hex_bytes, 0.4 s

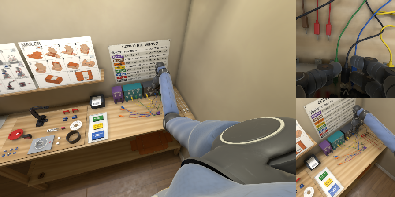R 95 842 943, 0 100 0, -97 0 -25, 13, tips 0 -19 177, 15 16 178, -15 18 178. Base. Head -34 45. Camera 943, 0 71 70, 100 0 0

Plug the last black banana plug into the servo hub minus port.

8438057F0800800800F2C80083E7FF8007BF7FF8007C4801800800800800800
